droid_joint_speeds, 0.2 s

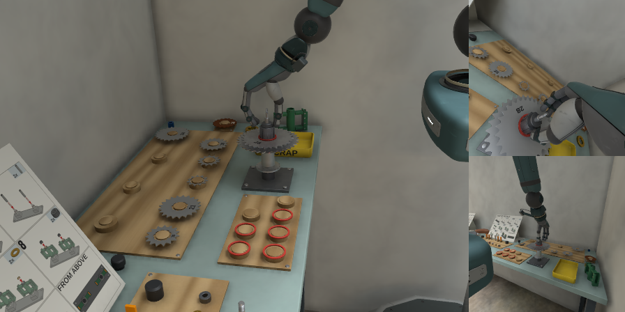R joints 4 18 137 -9 4, 490 -14 143, -4 5 -100, 99 -13 -4, 35, tips 16 16 125, 24 67 126, 7 66 126. Torso joints 630. Base. Camera 317 952 533, 22 -87 -44, -97 -22 -5

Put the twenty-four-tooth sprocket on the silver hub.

[0.20, 0.06, -0.31, 0.46, 0.84, 0.70, 0.000, 0.003, -0.003, 0.000, -0.010, -0.003, 0.000, -0.008, -0.002, 0.000, 0.000, 0.000, 0.00]
